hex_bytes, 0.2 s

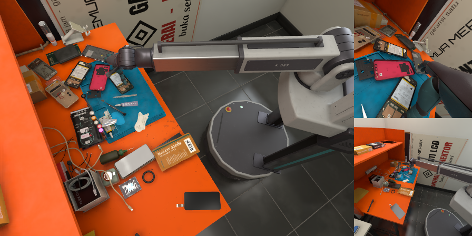R -219 842 589, -2 100 -3, -63 1 77, 93, tips 15 -34 107, 21 125 104, 4 127 108, -12 128 104, -30 116 87. Camera 1670, 8 91 40, 100 -9 0

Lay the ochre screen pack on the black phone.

8106F47B980C7FA66F0007FF83784A8007D68208007D781E7FC7D58228067EF813
